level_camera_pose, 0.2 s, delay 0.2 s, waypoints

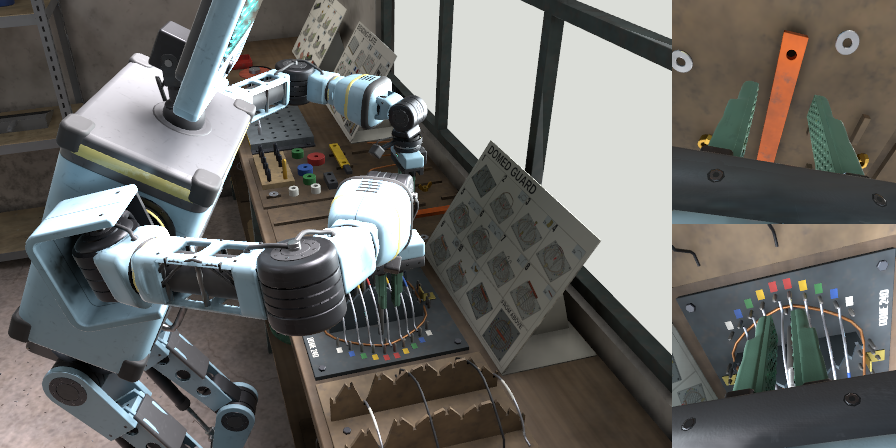R 65 718 922, 1 100 0, -97 1 -24, 13. L 142 795 1441, 0 100 0, -23 0 97, 40. Base. Camera 868, -2 52 85, 100 4 0
R516679480501600500403501476013 L536699610500600500477500597040 B500500500

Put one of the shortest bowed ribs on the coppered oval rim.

R511682455500600500403500476013 L536699610499600500478500598040
